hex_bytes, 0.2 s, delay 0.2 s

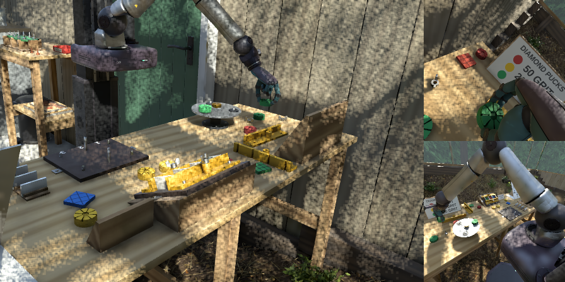R 244 388 1504, 1 100 0, 89 -1 -46, 41, tips 16 18 124, 23 75 125, 5 75 125, -10 41 57, -22 41 52. Base. Camera 501, 2 36 93, 100 -7 0

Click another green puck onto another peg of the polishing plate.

6C76BB822803809871B92800800800800800800800800800800800800800800800800800800
